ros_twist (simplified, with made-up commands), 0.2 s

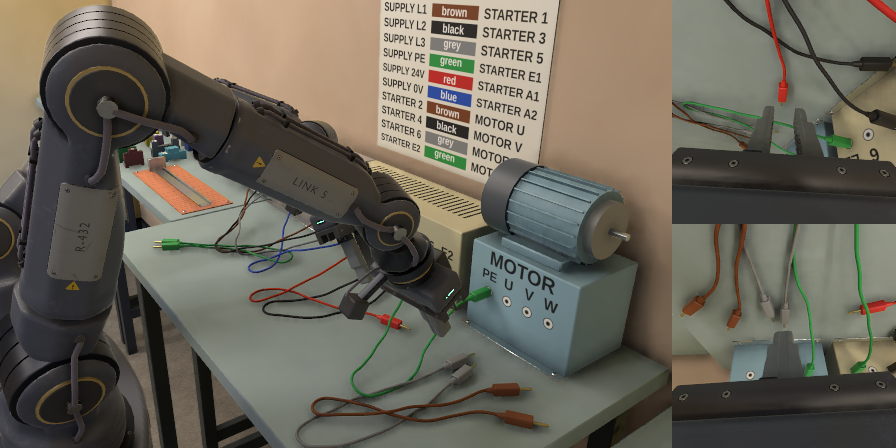R 508 -336 87, 50 4 -86, -9 100 0, 0. L 530 -153 82, 16 -47 -87, 95 32 1, 21. Base. Camera 6 -831 526, 52 76 -39, 83 -56 0

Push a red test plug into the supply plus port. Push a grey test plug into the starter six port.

right_twist: {linear: {x: 0.094, y: 0.018, z: 0.005}, angular: {x: 0.01, y: 0.01, z: -0.35}}
right_gripper: {position: 0.021}
left_twist: {linear: {x: 0.011, y: -0.037, z: -0.064}, angular: {x: 0.00, y: 0.00, z: 0.00}}
left_gripper: {position: 0.021}
cmd_vel: {linear: {x: 0.000, y: 0.000}, angular: {z: 0.00}}
